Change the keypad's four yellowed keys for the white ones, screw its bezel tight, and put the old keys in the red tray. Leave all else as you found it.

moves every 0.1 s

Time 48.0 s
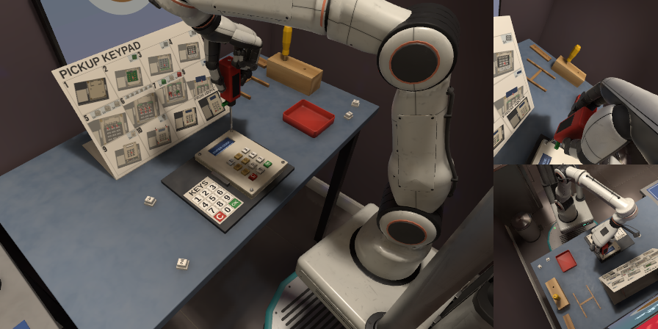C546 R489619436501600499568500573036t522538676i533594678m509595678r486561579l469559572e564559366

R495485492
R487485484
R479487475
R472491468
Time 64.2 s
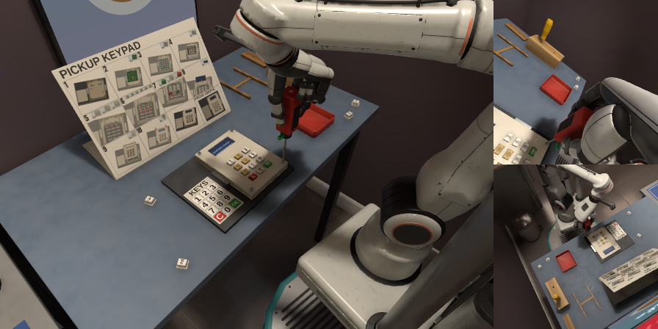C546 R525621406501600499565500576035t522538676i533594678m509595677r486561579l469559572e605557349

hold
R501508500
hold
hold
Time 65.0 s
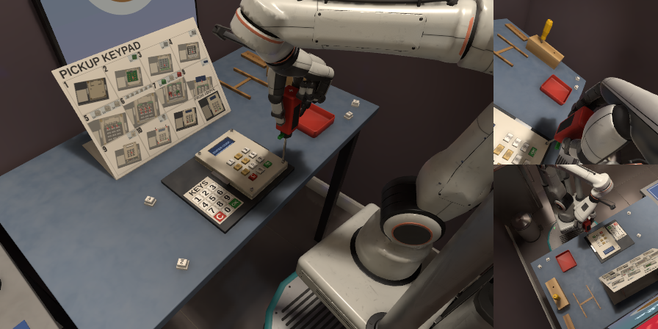C546 R525620406501600499565500576035t522538676i533594678m509595677r486561579l469559572e605557349

hold
hold
hold
hold
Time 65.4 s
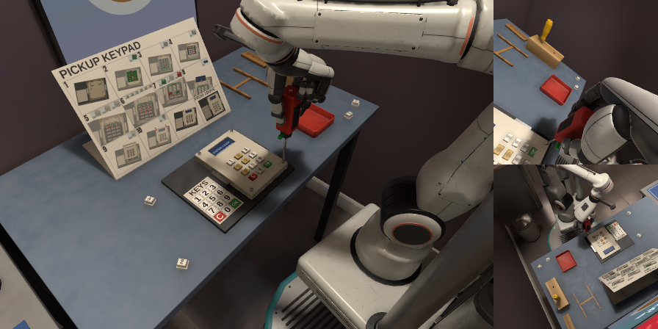C546 R525620406501600499565500576035t522538676i533594678m509595677r486561579l469559572e605557349

hold
R501509499
hold
hold
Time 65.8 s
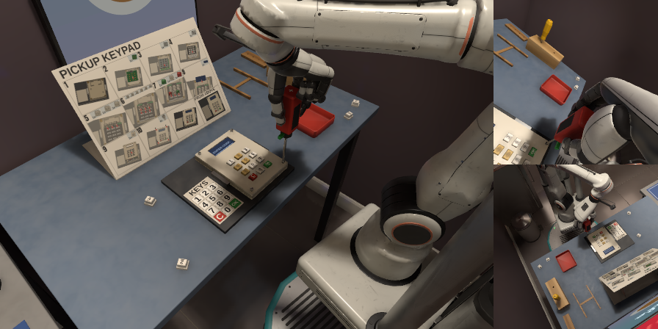C546 R525620406501600499565500576035t522538676i533594678m509595677r486561579l469559572e605557349

hold
hold
hold
hold
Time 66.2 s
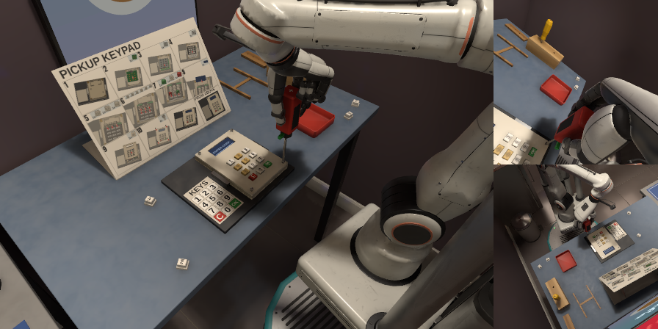C546 R525620406501600499565500576035t522538676i533594678m509595677r486561579l469559572e605557349

hold
hold
hold
R501503499
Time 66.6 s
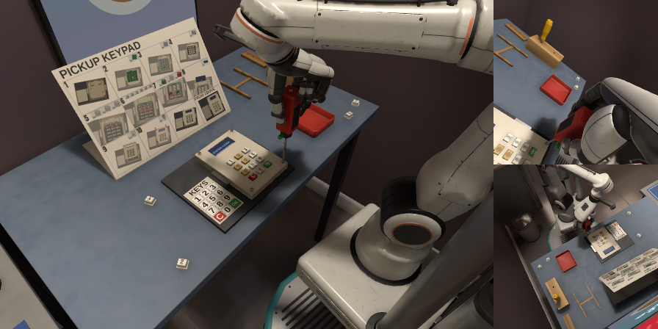C546 R525620406501600498565500576035t522538676i533594678m509595677r486561579l469559572e605557349

R501498499
R501495500
R501492502
R502490507
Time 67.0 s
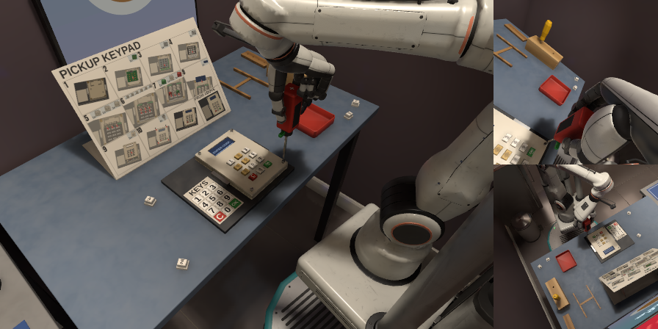C546 R525618406502600498565500576036t522538676i533594678m509595678r486561579l469559572e605557349

R504488514
R507487525500501500500
R509487537
R512488548
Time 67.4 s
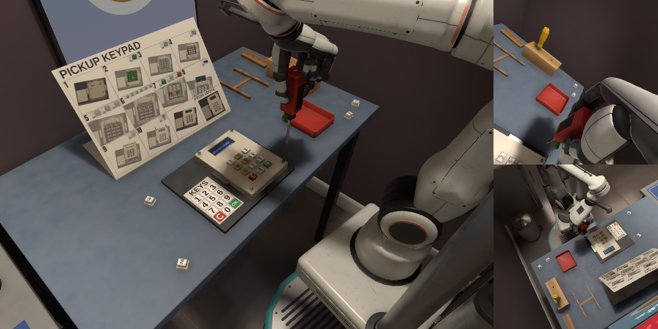C546 R528613419502600497566501575036t522538676i533594678m509595678r486561579l469559572e602557347

R514487556501501500500
R516488560501502501500
R516489562502502500500
R516490563503502500500
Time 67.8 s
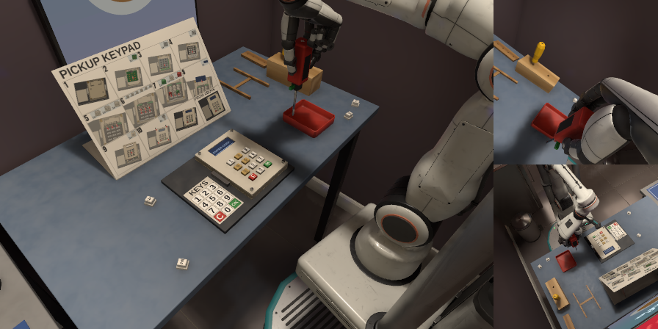C546 R534609445501600496568502574036t522538676i533594678m509595678r486561579l469559572e593555350

R516490562503502500500
R516491562502502500500
R516491562502502500500
R516493562
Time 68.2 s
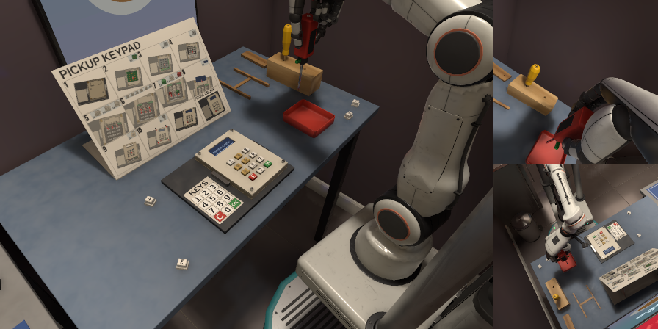C546 R541605472501600496570502572036t522538676i533594678m509595678r486561579l469559572e582556362

R516493562503501500500
R516495561503502499500
R515496559
R513499552502501500500
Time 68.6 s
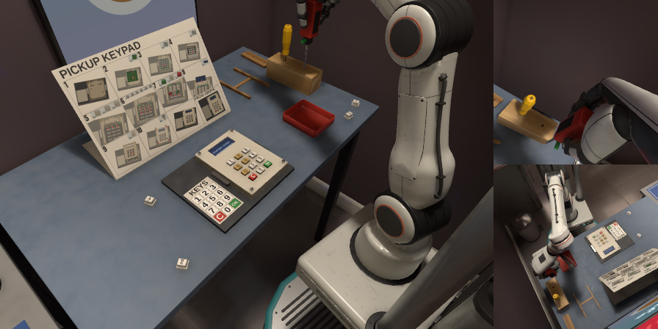C546 R547604498502600496571501570036t522538676i533594678m509595678r486561579l469559572e573561381

R511501544
R507505529
R504508515
R501506505
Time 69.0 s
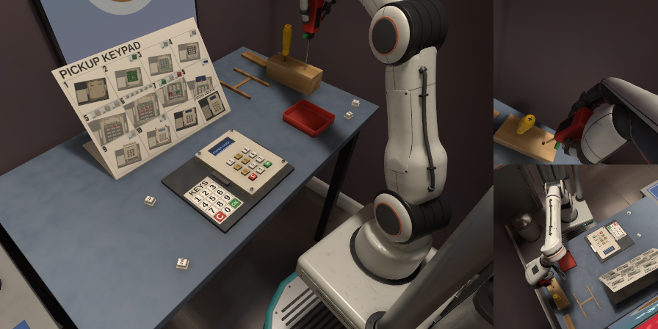C546 R550607509502600496571501570036t522538676i533594678m509595678r486561579l469559572e571566393

R500503500
hold
hold
hold
hold
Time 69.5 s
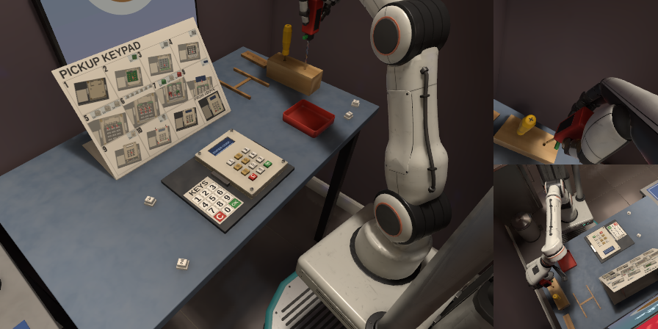C546 R549608509502600498571501570036t522538676i533594678m509595678r486561579l469559572e571566392

hold
hold
R500498498
hold
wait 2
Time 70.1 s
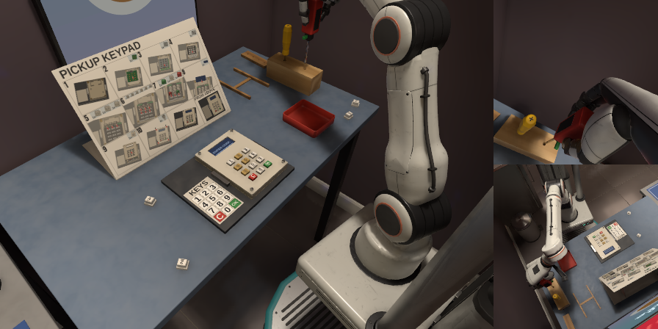C546 R549608509502600498571500570036t522538676i533594678m509595678r486561579l469559572e571565392

R501503499500501500500
R501508498
R501510499
R500507499
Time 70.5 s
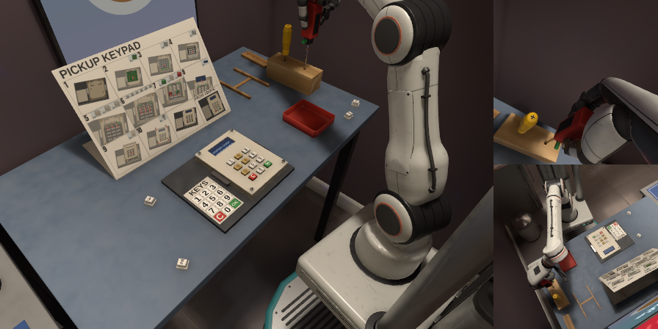C546 R549612509502600497572501569036t522538676i533594678m509595678r486561579l469559572e571565391

R501506499
R501505498
R501503499
hold
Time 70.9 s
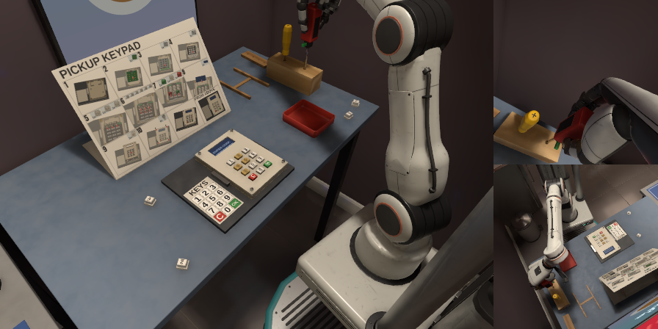C546 R549614509502600498572500569036t522538676i533594678m509595678r486561579l469559572e571565391

hold
hold
R500508499500500501500
R500519499
R501526498
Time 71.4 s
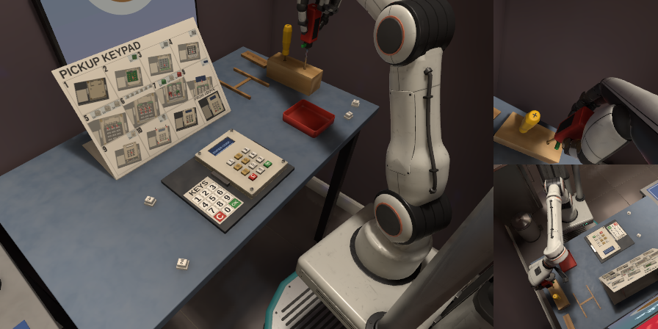C546 R549615509501600499572500570035t522538676i533594678m509595677r486561579l469559572e572564390

R500536498
R499541499
R499518500t502529491i498486496m499486495
R500501498t500510498i499495499m500495499
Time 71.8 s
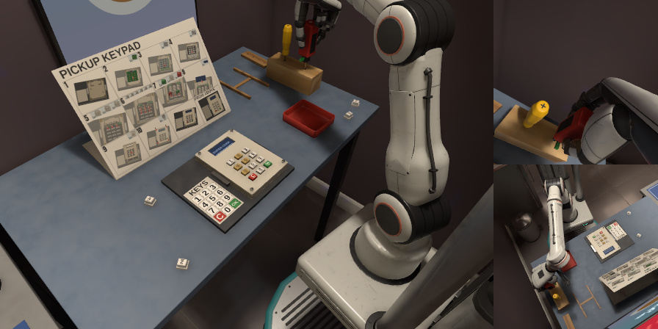C546 R549627509501600497572501569036t523537676i533594678m509595678r486561579l469559572e572564390

Rt500499500i500501500m500501500
Rt500499500i500501500
Rt500499500i500502500m500502500
R501498499t500499500i500502500m500502500
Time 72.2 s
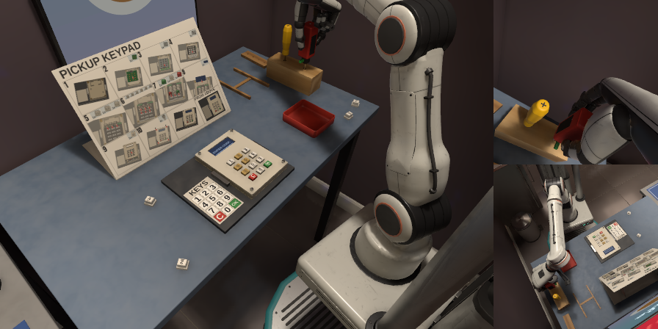C546 R549627509501600498572501570041t523535677i533596678m509597678r486561579l469559572e572564390

Rt500495500i500506500m500506500r500499502l500499502
Rt499490500i500511500m500511500r500500505l500500504
Rt499488500i500512500m500512500r500497508l501497507
Rr500499504l501499504
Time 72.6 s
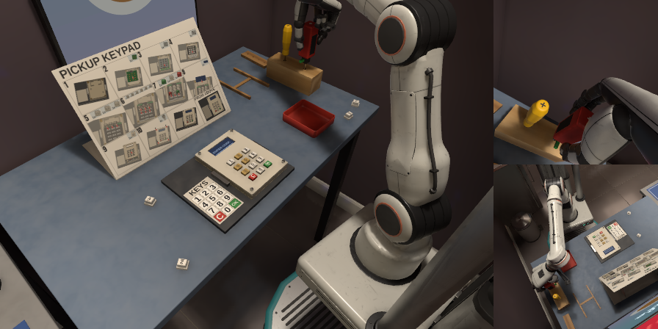C546 R549627509501600497572501569060t522526677i533607678m509607678r486560584l469558577e572564390

Rm500504500r500496506l501498506
Rt500499500r500498507l501499506
Rl501498504
Rl500500502
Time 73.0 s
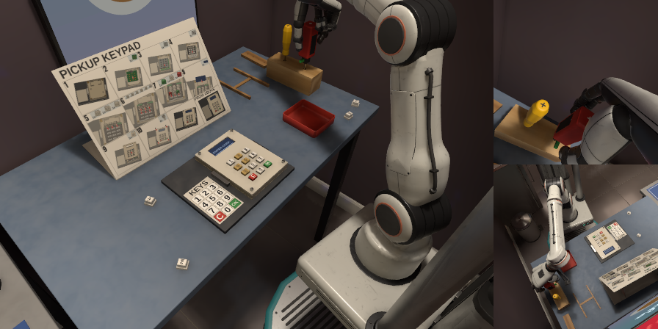C546 R549627509501600497572501569068t521522677i533610678m509611678r486557593l470556584e572564390

R501498499l500500501
R501492499
R501484499
R500471499
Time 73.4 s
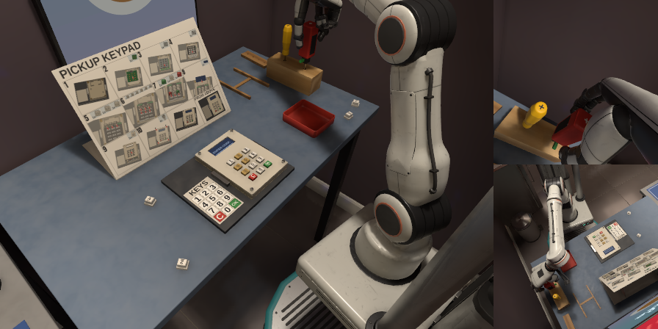C546 R549624509501600498572501569068t521522677i533610678m509611678r486557594l469556585e572564390

R500461499
R500455499
R501459499
R501475499
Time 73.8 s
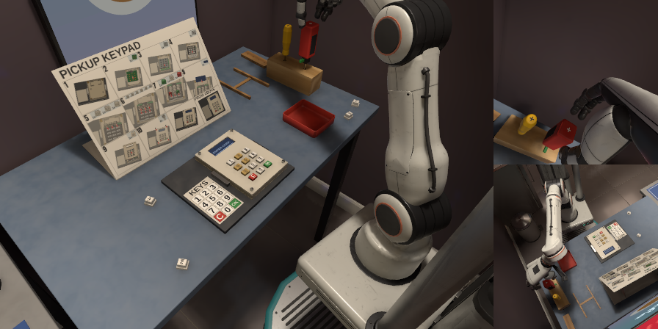C546 R549607509501600498572501569068t521522677i533610678m509611678r486557594l469556585e571565392

hold
R501500499
hold
Ri500501500
Rt500491501i501513499m500505500r500500502
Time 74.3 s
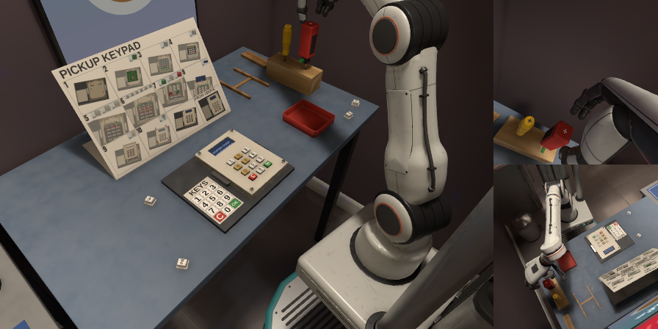C546 R549605509501600497572501569068t521522677i533611678m509611678r486557594l469556585e571566393

Rt498469499i500535493m500518497r499504520l501498509
Rt497445488i498557480m499552485r495536556l499508540
Rt500440476i496553476m497560477r493591559l492557563
Rt501460477i497539477m497550475r493614529l485615529
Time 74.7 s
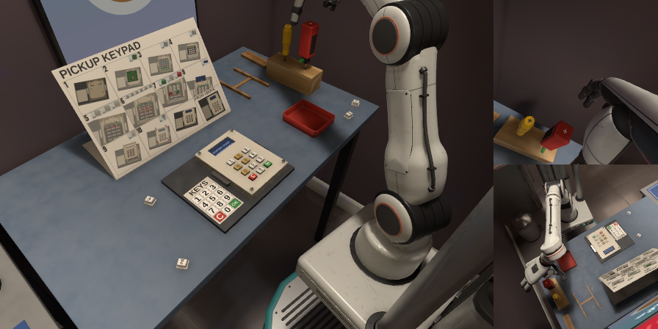C546 R549605509501600498572501569136t520469667i532666661m508659666r481592651l468566629e571566393

Rt499480484i498519486r500583498l486609492
Rt501492492m499511492r504536489l494563471
R500499499t501496495i500502498m500504497r504518490l500518483
Rl501508491
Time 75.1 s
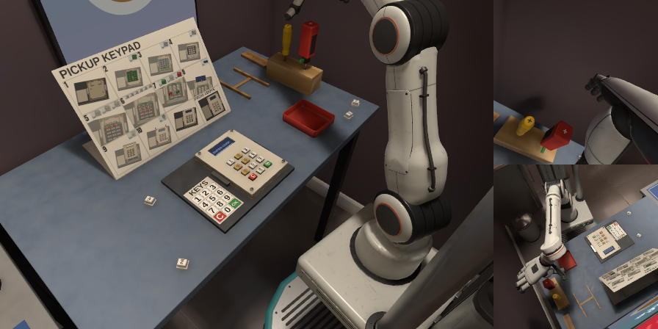C546 R549605509501600498572501569136t521448651i530685647m506685649r482678648l455675621e571566393

R500498498t500502500i500497503m500497503r500502501l502499501
R498495493t500509506i500491509m500491509r500491510l503492509
R495492485t500512511i500488512m500488512r500488512l504488513
R491494474501500500500t500512512i500488512m500488512r500488511
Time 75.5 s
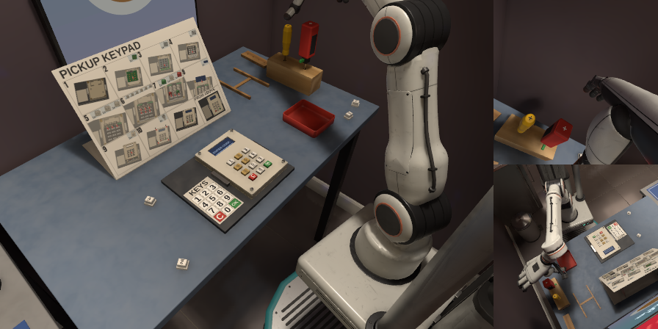C546 R548603506501600498572501569136t521455655i530677655m506677657r483676653l460667630e571565390

R487499465t500510508i500488511m500488511r500490509l501496504
R483505457501499500500t500509506i500495505m500495505r500495504
R480509450t500505503i500497502m500498501r500496503l499500500
R478513446500499500500t500501501i500496501m500498500
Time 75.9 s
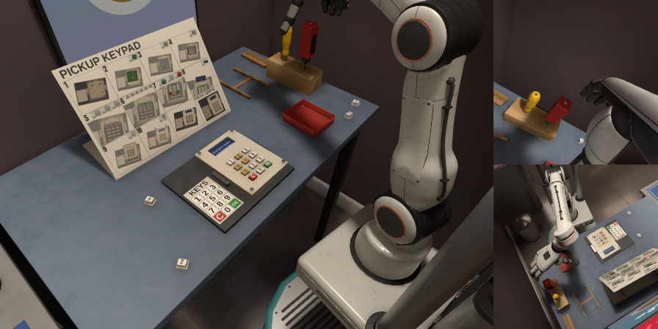C546 R541605488501600500571499570136t521467665i530668665m506668666r483667661l461662635e575559375

R478516446500499501500t500492496i500497502m500497502
R479519446500498501500t500497498
R479520446500498501500t500500499
R479521447500499501500t500504501
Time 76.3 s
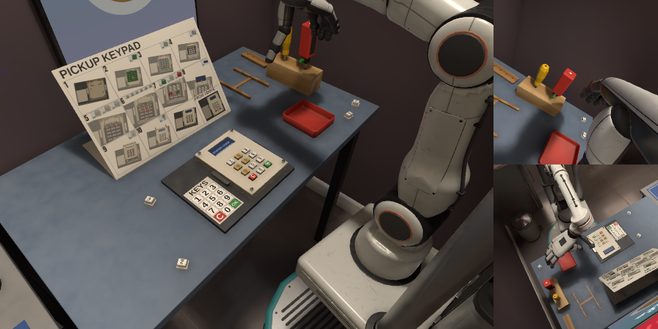C546 R532613465500600503570498572136t521464664i530665667m506665668r483666662l460662635e582556360

R479522447500499501500t500503501i500498501m500499500
R480523448500498501500t500513506i500492503m500496501
R480524449t500502501i500501500m500501500
R479526449499498501500i500503499m500501500
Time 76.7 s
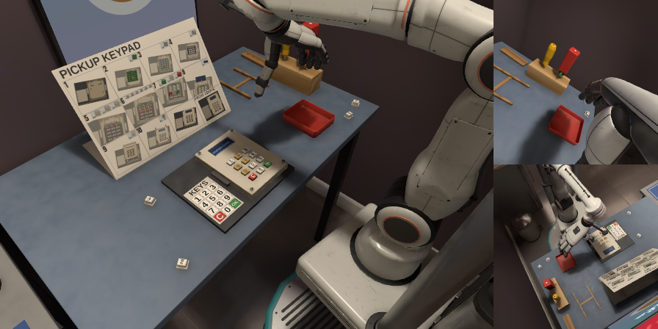C546 R523623443499600506568496573136t521473668i530660669m506663668r483666662l460662635e590555353

R479527450
R480529450499499501500
R480529452499499501500t500499500
R481531454499498501500
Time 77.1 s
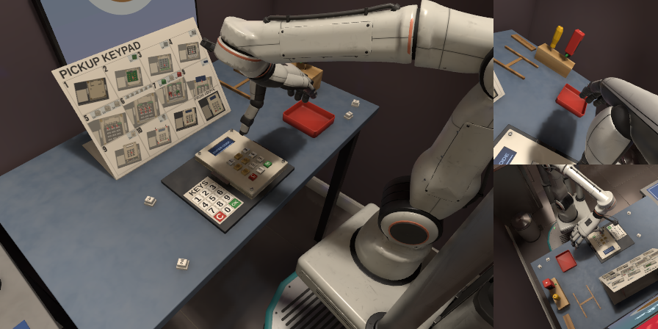C546 R514636421498600508567495574136t521469665i530665667m506665668r483666662l460662635e592555352

R482532457
R486530464499499501500
R489528472
R493524484
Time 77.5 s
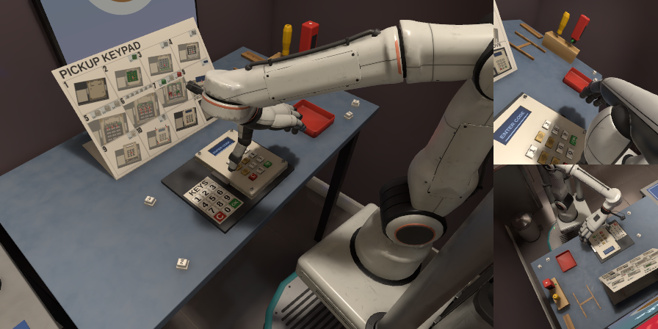C546 R508649405498600509566495575136t521469666i530665667m506665668r483666662l460662635e589555354

R496518493
R499510498
hold
hold
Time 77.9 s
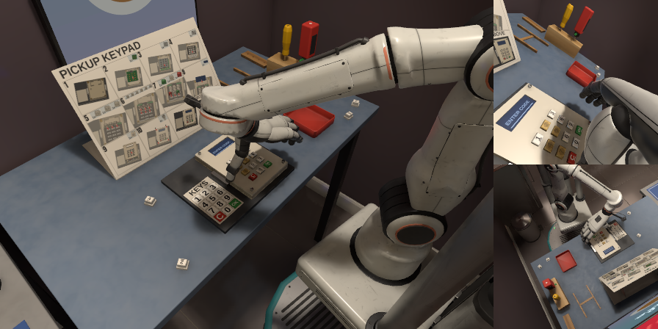C546 R507654403497600508566496575136t521469666i530665667m506665668r483666662l460662635e586555354

hold
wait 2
R501500501
hold
hold
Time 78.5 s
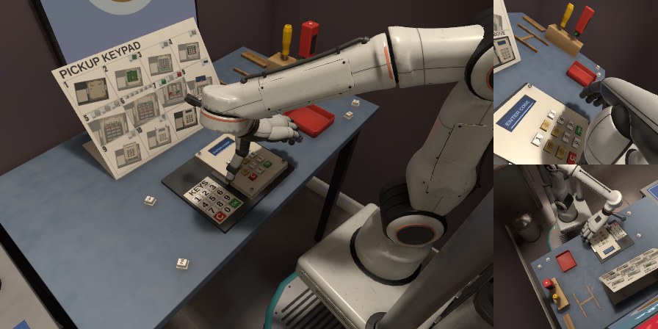C546 R507654403497600507566496575136t521469666i530665667m506665668r483666662l460662635e586555354

hold
R501509500501500500500
R501517499
R500515500
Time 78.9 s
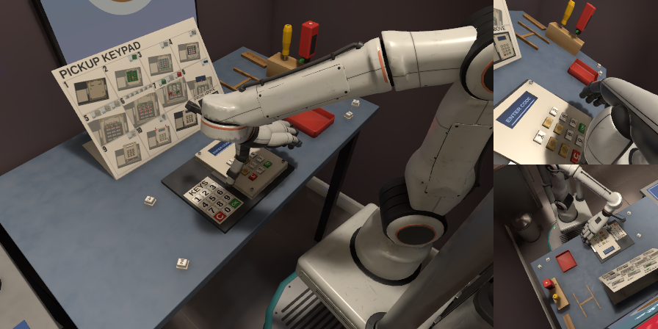C546 R507659403497600508566496575136t521469666i530665667m506665668r483666662l460662635e585555355

R501508500
R501505500
R501505500
hold
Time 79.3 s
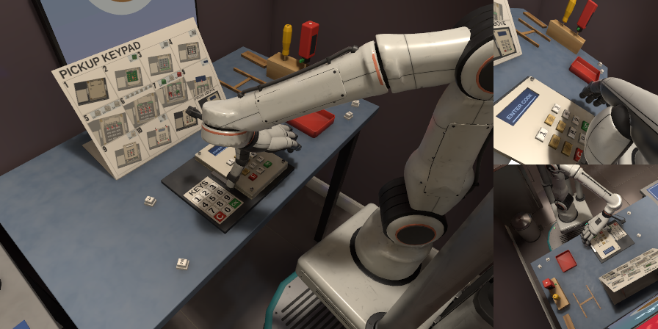C546 R507661403497600508565496575136t521469666i530665667m506665668r483666662l460662635e583555355

hold
hold
Rt500506503i500494504m500494504r500495504l500495504
Rt500511507i500488508m500489508r500489508l500490508
Rt500511507i500487508m500488508r500488508l500489508
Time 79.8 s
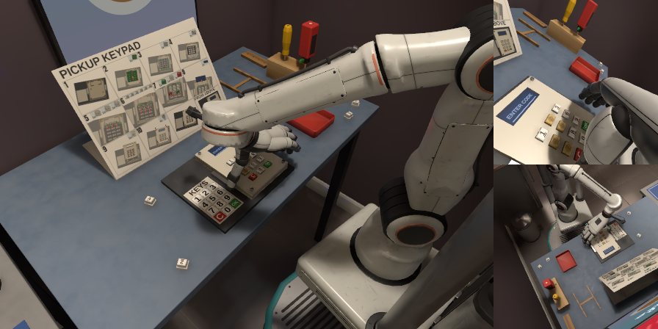C546 R507661403497600508565496575136t521473668i530660671m506660672r483661666l460657639e583555355

Rt500501502i500487507m500488506r500487506l500489507
Rt500495496i500487504m500487503r499487503l500490506
Ri500488502m500488501r499489502l500491505
Ri500493501m500495500
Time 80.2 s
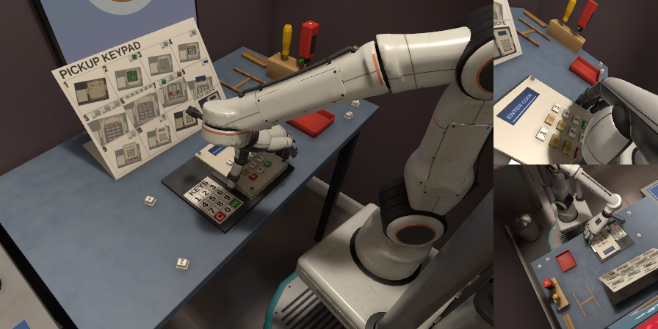C546 R507661403497600508566496575136t521470667i529642678m506643678r482644672l460644647e583555355

Rt500499498i500495500m500495500r500495500
Rt500504501i500498501m500499500r500496500l501497502
Rt500510503i500495501m500497500r500495500l501496502
Rt500515506i500492502m500497501
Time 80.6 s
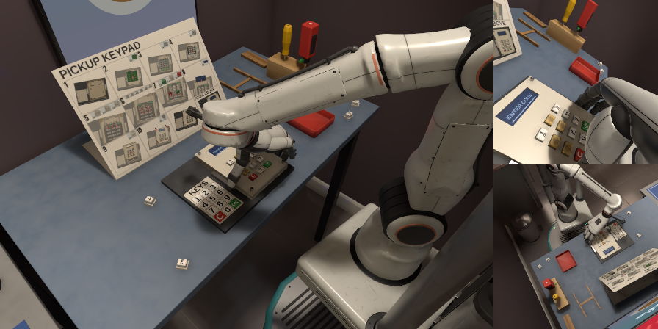C546 R507661403497600508566496575136t521473667i529639678m506640678r482639673l461639650e583555355

Rt501514505i500491502
Rt500511504i500490502m500496501
R501501500m500495500r501496501
R500500500t499509502r501495501
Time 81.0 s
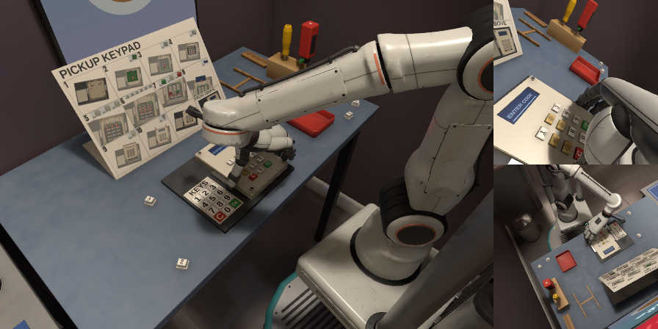C546 R507661403497600508565496576136t522476670i529640678m506640678r482640673l461637651e584555355

R500499501
R500498501
R501497500501500500500
R501496500
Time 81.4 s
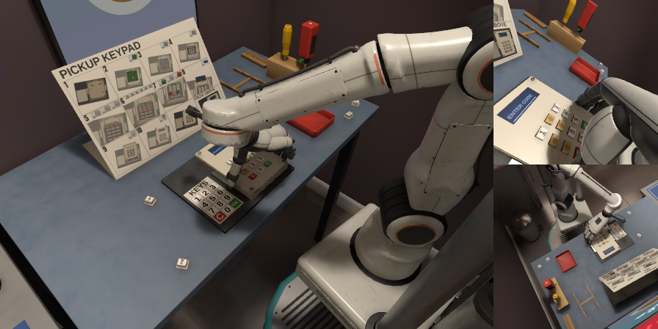C546 R507660403497600508565496576136t523476670i529640678m506640678r482640673l461637651e584555355

R501496500t497508502r500496501
R500497500
hold
hold
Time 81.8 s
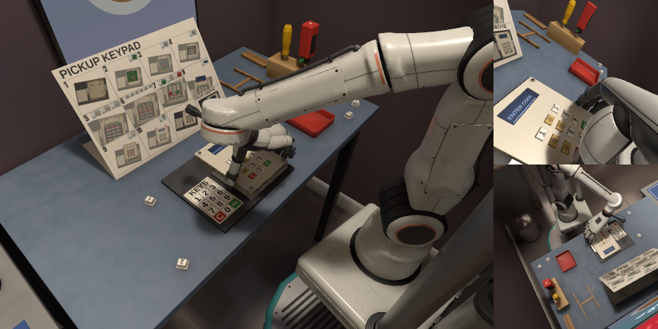C546 R507660403497600509565495576136t522476670i529640678m506640678r482640673l461637651e584555355

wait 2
R501498500
R502498500501500501500
R502497500
R501496500t497507501
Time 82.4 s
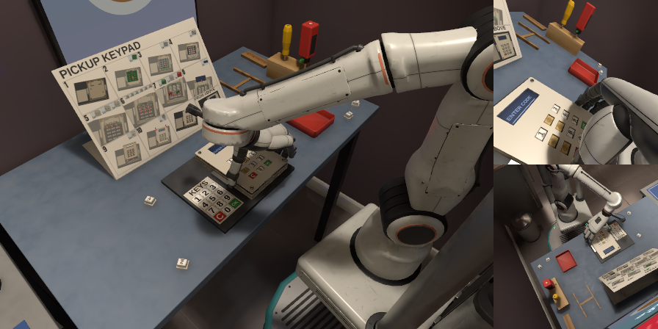C546 R507659403496599509565495576136t522476670i529640678m506640678r482640673l461637651e585555355

R500496500
R501495501
R501493501
R501492500
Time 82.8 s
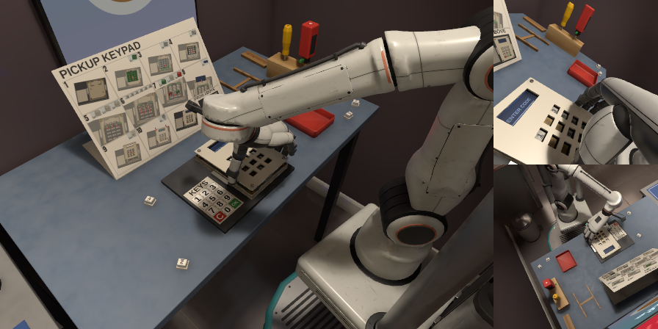C546 R507657403496599509565495576136t521475669i529639679m506640678r482640673l461637651e586555354

R501494500
hold
hold
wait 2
R500495500
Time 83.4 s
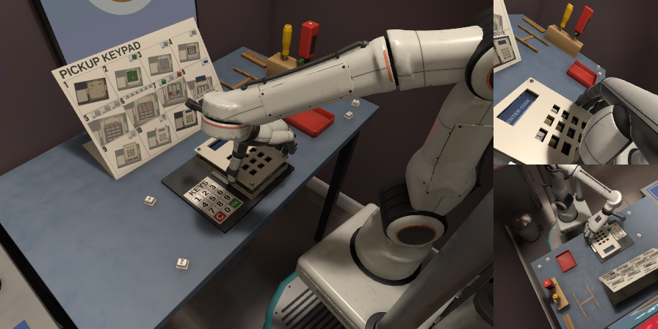C546 R507656403496599509565495576136t521475669i529639679m506640678r482640673l461637651e586555354

R501489500
R503482500t499507501
R505476501500502501500
R506470505500503501500
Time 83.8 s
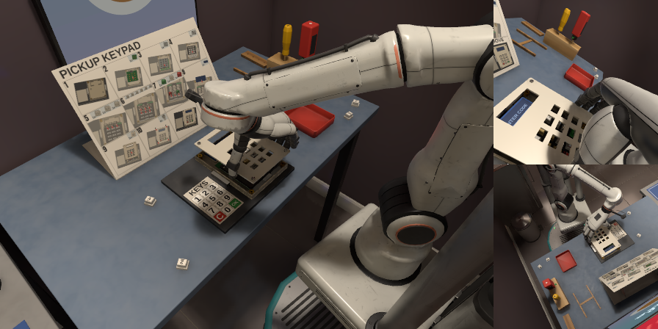C546 R508649403496599509566496575136t521475668i529639679m506639678r482639673l461637651e590555354

R507466510500503500500
R508463521500505500500
R508463531500506500500
R506467542500507499500
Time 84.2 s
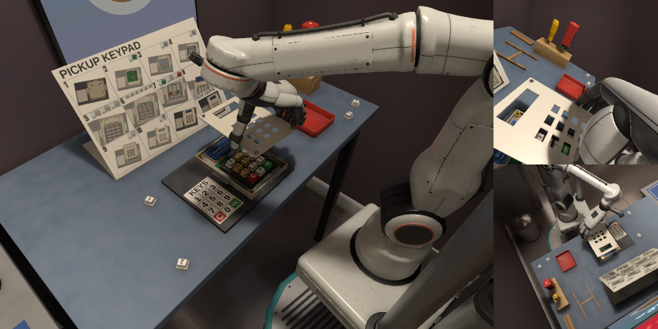C546 R511633411496599509571497570136t521475668i529639679m506639678r482639673l461637651e592555353

R505471550501508499500
R503479556501510500500
R503486558501510500500
R501493560501510500500
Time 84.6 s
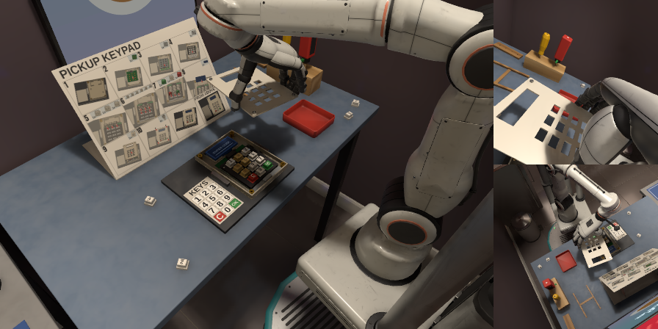C546 R512624434498600508580497560136t521475668i529639679m506639678r482639673l461637651e582555357

R500498560502510500500
R498504561502510500500
R498509560502509500500
R497514558502509500500
